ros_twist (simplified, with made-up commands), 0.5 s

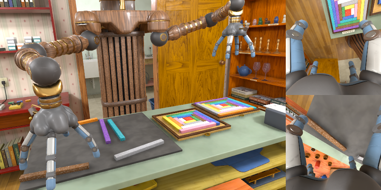R 838 -429 57, -1 0 -100, 10 99 0, 195, tips 0 -109 179, 146 0 157, 0 110 179, -146 0 157. L 465 553 298, 0 0 -100, 57 -82 0, 195, tips 0 110 179, 110 0 179, 0 -110 179, -110 0 179. Camera 1461 -349 418, -91 30 -27, 32 95 -4

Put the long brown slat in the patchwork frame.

right_twist: {linear: {x: 0.008, y: -0.026, z: -0.010}, angular: {x: 0.01, y: 0.00, z: 0.09}}
right_gripper: {position: 0.195}
right_thumb: {thumb_x: 0.000, thumb_y: 0.000, thumb_z: 0.000}
right_index: {index_x: 0.000, index_y: 0.000, index_z: 0.000}
right_middle: {middle_x: 0.000, middle_y: 0.000, middle_z: 0.000}
right_ring: {ring_x: 0.000, ring_y: 0.000, ring_z: 0.000}
left_twist: {linear: {x: 0.000, y: -0.001, z: 0.000}, angular: {x: 0.00, y: 0.00, z: 0.00}}
left_gripper: {position: 0.195}
left_thumb: {thumb_x: 0.000, thumb_y: 0.000, thumb_z: 0.000}
left_index: {index_x: 0.000, index_y: 0.000, index_z: 0.000}
left_middle: {middle_x: 0.000, middle_y: 0.000, middle_z: 0.000}
left_ring: {ring_x: 0.000, ring_y: 0.000, ring_z: 0.000}
